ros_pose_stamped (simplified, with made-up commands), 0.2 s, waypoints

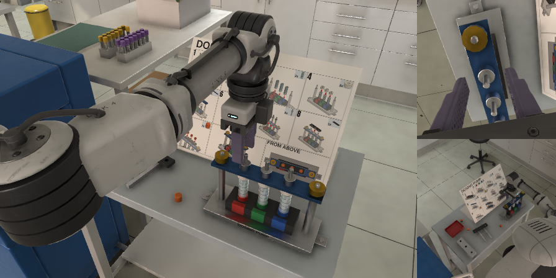R 632 -400 172, -1 -1 -100, 100 3 -1, 44. Base. Camera 167 -597 579, 68 41 -61, 50 -86 -1
pose: {position: {x: 0.6322, y: -0.4003, z: 0.1717}, orientation: {x: 0.697, y: 0.717, z: -0.008, w: 0.000}}
gripper: {position: 0.0440}
base: {forward: 0.0000, left: 0.0000, turn_left: 0.000}

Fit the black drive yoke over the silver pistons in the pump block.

pose: {position: {x: 0.6368, y: -0.3618, z: 0.1795}, orientation: {x: 0.703, y: 0.711, z: -0.008, w: -0.002}}
gripper: {position: 0.0336}
